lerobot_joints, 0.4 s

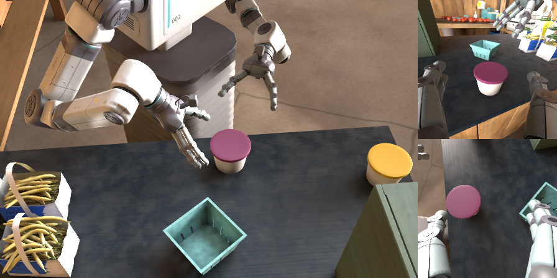R joints -14 34 33 140 -112 90 -111, 392 -287 196, 49 37 -79, 60 -80 0, 126, tips 0 -75 146, 12 74 147, -12 74 147. L joints -9 20 -26 125 -109 40 -152, 366 -70 155, 37 -91 -19, -93 -38 0, 126, tips 0 75 145, 12 -74 147, -12 -74 147. Torso joints 229. Camera 881 -786 1025, -44 47 -77, 75 66 -3
{"right_j1.pos": -13.5, "right_j2.pos": 34.3, "right_j3.pos": 33.2, "right_j4.pos": 140.4, "right_j5.pos": -112.4, "right_j6.pos": 90.3, "right_j7.pos": -111.2, "right_grip.pos": 100, "right_thumb_x.pos": 0.0, "right_thumb_y.pos": -74.9, "right_thumb_z.pos": 145.6, "right_index_x.pos": 11.5, "right_index_y.pos": 73.7, "right_index_z.pos": 146.7, "right_middle_x.pos": -11.5, "right_middle_y.pos": 73.7, "right_middle_z.pos": 146.7, "left_j1.pos": -9.3, "left_j2.pos": 20.2, "left_j3.pos": -25.8, "left_j4.pos": 124.5, "left_j5.pos": -109.3, "left_j6.pos": 40.4, "left_j7.pos": -151.5, "left_grip.pos": 100, "left_thumb_x.pos": 0.0, "left_thumb_y.pos": 75.1, "left_thumb_z.pos": 145.4, "left_index_x.pos": 11.5, "left_index_y.pos": -74.1, "left_index_z.pos": 146.5, "left_middle_x.pos": -11.5, "left_middle_y.pos": -74.1, "left_middle_z.pos": 146.5, "t1.pos": 228.7}

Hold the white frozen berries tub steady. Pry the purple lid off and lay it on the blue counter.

{"right_j1.pos": -0.9, "right_j2.pos": 42.6, "right_j3.pos": 10.5, "right_j4.pos": 139.8, "right_j5.pos": -120.0, "right_j6.pos": 96.4, "right_j7.pos": -102.2, "right_grip.pos": 100, "right_thumb_x.pos": 0.0, "right_thumb_y.pos": -74.9, "right_thumb_z.pos": 145.6, "right_index_x.pos": 11.5, "right_index_y.pos": 73.6, "right_index_z.pos": 146.8, "right_middle_x.pos": -11.5, "right_middle_y.pos": 73.6, "right_middle_z.pos": 146.8, "left_j1.pos": -14.9, "left_j2.pos": 20.7, "left_j3.pos": -31.8, "left_j4.pos": 119.0, "left_j5.pos": -111.7, "left_j6.pos": 26.8, "left_j7.pos": -157.5, "left_grip.pos": 100, "left_thumb_x.pos": 0.0, "left_thumb_y.pos": 75.2, "left_thumb_z.pos": 145.4, "left_index_x.pos": 11.5, "left_index_y.pos": -74.1, "left_index_z.pos": 146.5, "left_middle_x.pos": -11.5, "left_middle_y.pos": -74.1, "left_middle_z.pos": 146.5, "t1.pos": 228.2}
